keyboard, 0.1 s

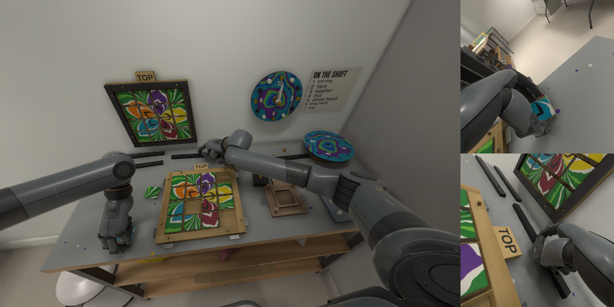R -85 548 539, -17 98 13, -72 -21 66, 0, tips 35 77 94, 30 110 121, 6 40 64, -13 37 59. L -319 530 204, -1 100 -1, -3 1 100, 48, tips 17 -12 124, 26 -77 125, 6 -76 124, -13 -40 66. Base. Camera 546, 0 69 72, 100 0 0

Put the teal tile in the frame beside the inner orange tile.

R> s6 L> r1 x17 thumb 0 2 0 index 0 1 0
